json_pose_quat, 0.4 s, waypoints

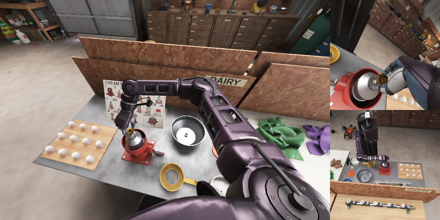R 410 50 235, 0 0 -100, -69 72 0, 15, tips 13 19 105, 13 56 105, 5 38 53, -9 36 47, -18 35 43. Base. Head -18 50. Camera 125 -26 679, 61 -20 -77, -31 -95 0
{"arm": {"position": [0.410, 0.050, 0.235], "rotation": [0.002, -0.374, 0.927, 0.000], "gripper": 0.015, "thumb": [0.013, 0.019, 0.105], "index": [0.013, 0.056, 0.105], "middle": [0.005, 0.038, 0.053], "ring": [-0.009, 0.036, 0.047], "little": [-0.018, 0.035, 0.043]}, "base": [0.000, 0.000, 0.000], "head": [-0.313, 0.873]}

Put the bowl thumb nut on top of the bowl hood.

{"arm": {"position": [0.410, 0.050, 0.232], "rotation": [0.000, -0.379, 0.925, -0.002], "gripper": 0.000, "thumb": [0.014, 0.032, 0.102], "index": [0.015, 0.044, 0.102], "middle": [0.005, 0.038, 0.054], "ring": [-0.009, 0.035, 0.048]}}
